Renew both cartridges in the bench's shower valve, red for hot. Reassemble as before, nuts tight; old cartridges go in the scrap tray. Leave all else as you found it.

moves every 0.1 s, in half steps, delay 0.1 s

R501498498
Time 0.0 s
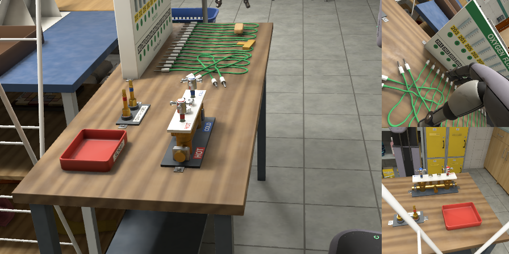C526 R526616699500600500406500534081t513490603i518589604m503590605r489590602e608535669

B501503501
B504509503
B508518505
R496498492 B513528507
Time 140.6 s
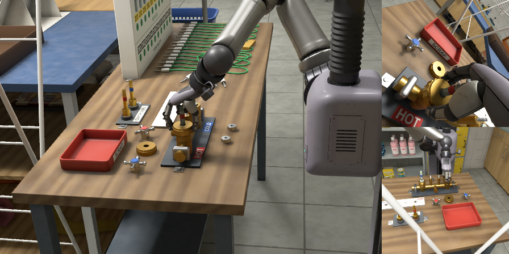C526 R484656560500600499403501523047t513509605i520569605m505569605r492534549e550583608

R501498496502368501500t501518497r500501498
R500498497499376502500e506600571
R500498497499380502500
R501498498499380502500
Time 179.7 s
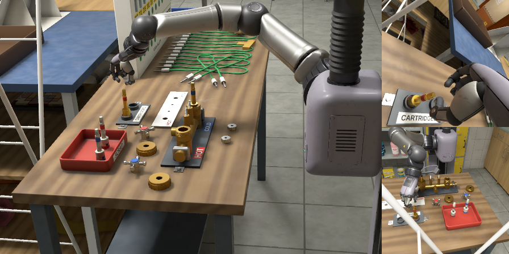C526 R441650619500600500424500565013t514522591i514557591m506537562r492534556e534606616

R501528498
hold
hold
Rt500504500i500496500
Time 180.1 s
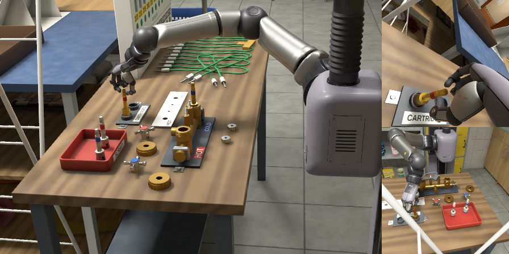C526 R441656619500600500424500565013t514522591i514557591m506537562r492534556e534609618

Rt500505500i500495500
hold
Ri500495500
Ri500495500
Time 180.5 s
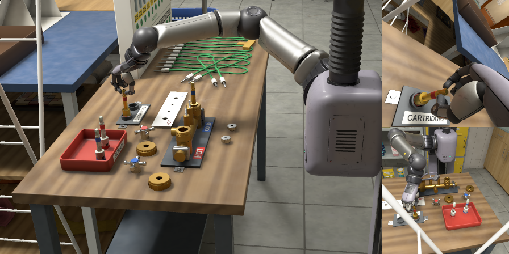C526 R441656619500600500424500565006t514526591i515553592m506537562r492534556e534609618

Rt500501500i500495500
Rt500502500i500495500
Rt500503500i500495500
Rt500499499i500499499
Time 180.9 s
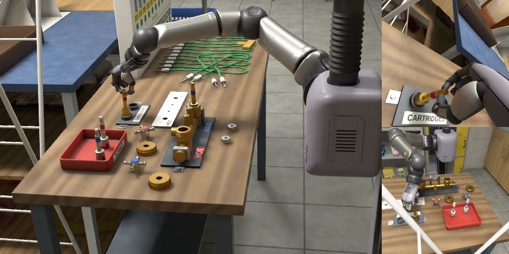C526 R441656619500600500424500565002t514527591i515547592m506537562r492534556e534609618

Rt501504497i501496497m500500499r500500499
Rt502508495i502493495m500500497r500500497
Rt501512494i502490494
Rt501510495m500500497
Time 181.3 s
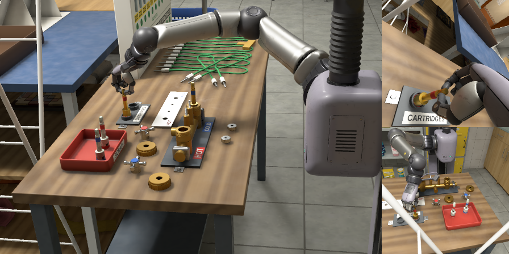C526 R441656619500600500424500565001t515528590i516546591m506537560r492534554e534609618

Rt501511495i501490494m500500497r500500498
Rr500500498
Rm500500497r500500498
Rr500500498
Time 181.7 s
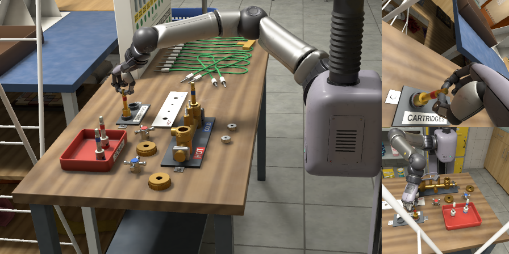C526 R441656619500600500424500565001t515528590i516546591m506537557r492534552e534609618

hold
R501496498m500500498r500500498
R501486498
R502470497
R504440495m500501499r500501498
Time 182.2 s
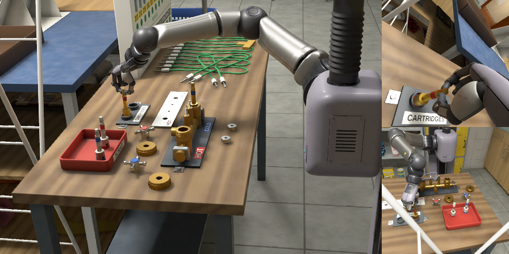C526 R441656619500600500424500565001t515528590i516546591m506537554r492534549e534609618

R507416490
R519400474500498500500e513468492
R534402453500494500500
R555424427500490500500i502489494r500501499
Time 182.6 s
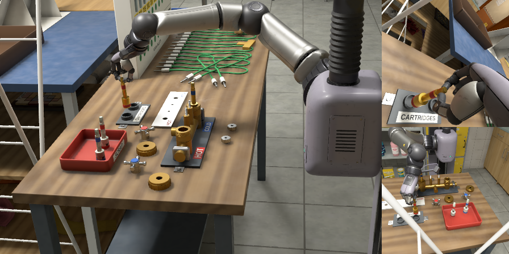C526 R441645617500600500424500565001t515529590i516546591m506538553r492535547e535604616

R573452402500488500500
R586476384501486498500
R593490375501484498500e542482513
R596496370501482498500
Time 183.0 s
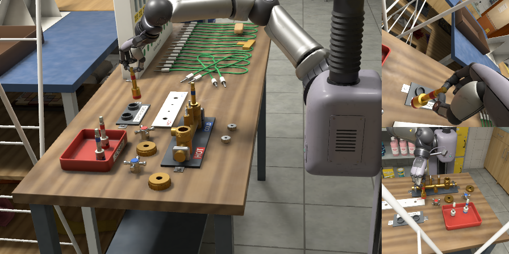C526 R454634600499600500419499559001t515529590i516546592m506538553r492536546e544598618

R596498370498482499500
R596498370498484499500
R594500373498484499500e512474487
R585502386498486499500e504476484
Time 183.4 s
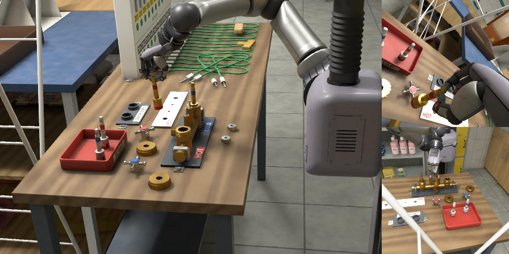C526 R470634579499600500413499550001t515529590i516546592m506538553r492536546e548594617

R570506403498488499500
R550514430498490499500
R531522453
R516518477
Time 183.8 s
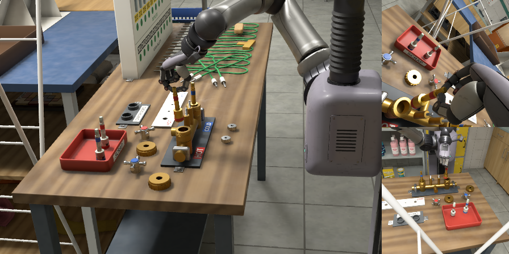C526 R481635564499600500410499544000t515529590i516546592m506538553r492536546e548591615

R507510490
hold
hold
hold
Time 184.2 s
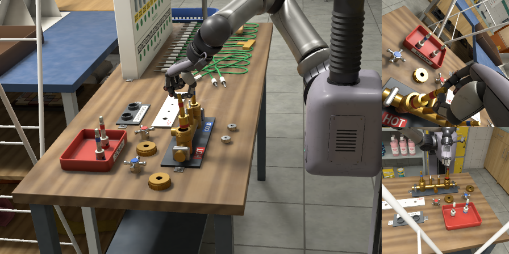C526 R483638562500600500410500543000t515529590i516546592m506538553r492536546e548591615

R500498497
hold
R497502498
R494504498
R494508498
R497508498
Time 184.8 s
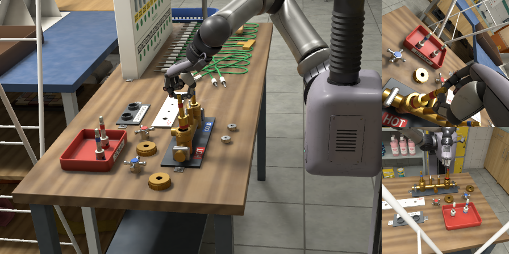C526 R483638562500600499410500543000t515529590i516546592m506538553r492536546e547591614

R500508497
R501508498
R501510498
R501512498
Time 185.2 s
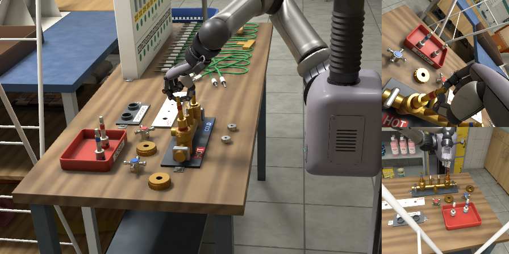C526 R482640562500600500410500543000t515529590i516546592m506538553r492536546e547591614

R504512498t501511495i502489492
R504512498
R506510499
R504510498
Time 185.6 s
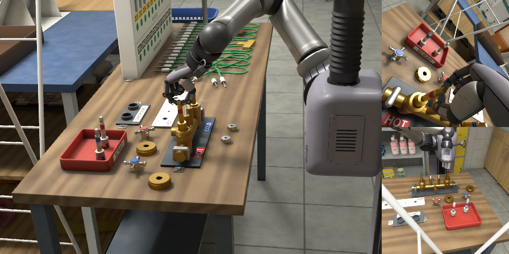C526 R483642562500600499410500543001t514529590i517546592m506538553r492536546e546592615

R504510498
R504512498
R504512498
R504512498
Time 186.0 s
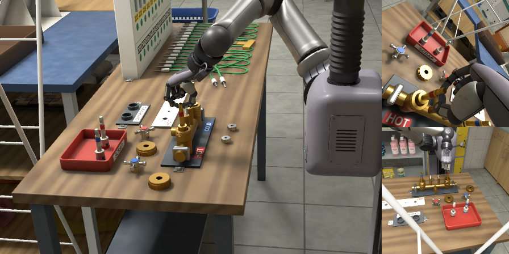C526 R483644562500600500410500543001t513529590i517546592m506538553r492536546e546592615

hold
hold
R502500497t504511494i501489492
hold
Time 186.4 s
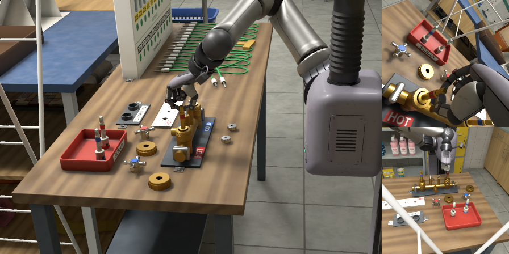C526 R484646562500600500410500543001t513528591i517545592m506538553r492536546e546592615

hold
Rt502509496i501492495
R500500497500498500500t501503499i501497499
Rt499499500i500501500
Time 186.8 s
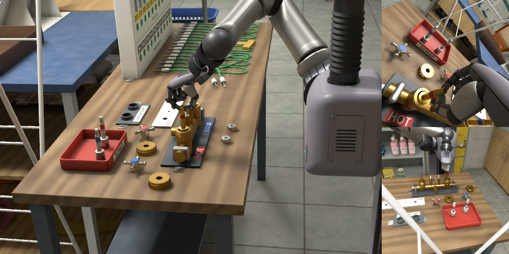C526 R484646562500600499410500543001t514528590i516545591m506538553r492536546e546592615

R500496497t499498500i500502500
R501486498t500496500i500504500e502502501
R501472498t500495500i500504500e503500500
R501452498t500491500i499511500m500499504r500499504e508494499
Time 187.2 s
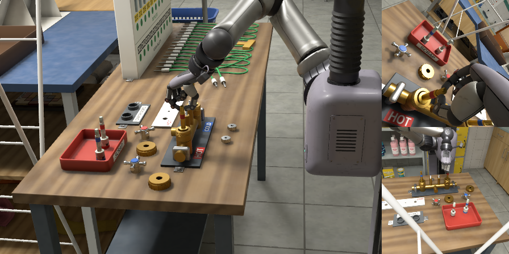C526 R484645561500600499409500542004t513526591i516548592m506538553r492536546e546592615

R500438497502498501500t501497500i499506500m500500505r500498506e511488495
R497444488502484501500t500491501i498512500m500500505r500498507
R490462476501466498500t499487502i497516502m500500505
R481484452501432498500t499483508i498519508r500500503
